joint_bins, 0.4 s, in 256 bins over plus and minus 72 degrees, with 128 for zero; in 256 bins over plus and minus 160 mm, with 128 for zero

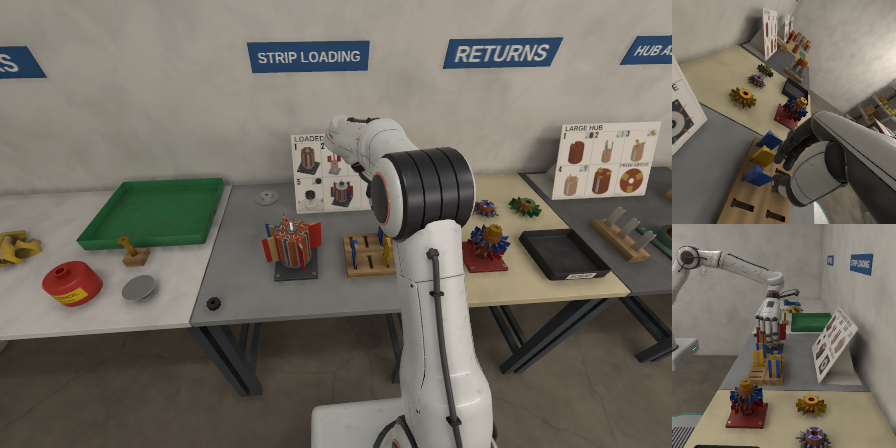R joints -7 32 80 -65 98 86, 671 -60 173, -1 1 -100, -17 -99 0, 16, tips 21 48 176, 34 85 178, 9 85 178, -14 57 94, -31 56 85. Torso joints 505. Base. Camera 24 149 756, 72 -6 -69, -9 -100 0

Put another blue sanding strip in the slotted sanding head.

128 130 129 129 125 132 30 128 128 128 128 128 128 128 128 128 128 128 128 128 128 128 128 128 128 128
